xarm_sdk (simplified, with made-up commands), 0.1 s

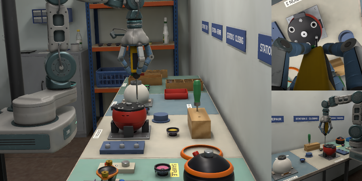R 391 258 252, 0 0 -100, 91 41 0, 38, tips 0 -29 156, 28 0 157, 0 29 156, -29 0 157. Base. Camera 505 -1195 467, -8 98 -20, 100 7 -4
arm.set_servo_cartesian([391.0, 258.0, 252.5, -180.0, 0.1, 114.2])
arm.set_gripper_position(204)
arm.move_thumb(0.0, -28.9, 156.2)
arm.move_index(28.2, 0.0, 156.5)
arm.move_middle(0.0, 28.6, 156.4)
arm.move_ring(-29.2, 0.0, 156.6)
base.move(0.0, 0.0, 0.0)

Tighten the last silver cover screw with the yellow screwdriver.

arm.set_servo_cartesian([391.0, 258.2, 253.4, -180.1, 0.1, 114.2])
arm.set_gripper_position(125)
arm.move_thumb(0.0, 0.8, 139.9)
arm.move_index(-13.7, -1.0, 127.8)
arm.move_middle(1.0, -12.3, 129.5)
arm.move_ring(13.6, -1.0, 128.6)
base.move(0.1, 0.0, 0.0)
